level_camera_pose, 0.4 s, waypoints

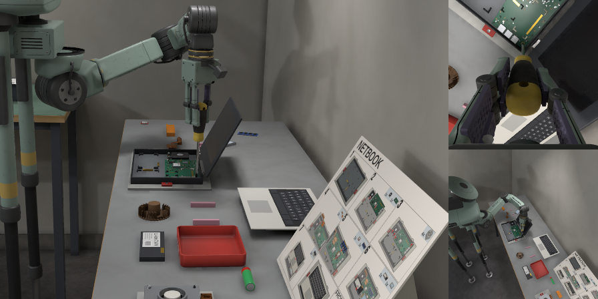R -49 406 1708, 0 100 -1, 71 1 70, 31. Base. Camera 592, 1 28 96, 100 -4 0
R488601677500600499571501570031 B500500500

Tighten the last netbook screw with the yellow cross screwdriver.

R487602677500600500588500548021
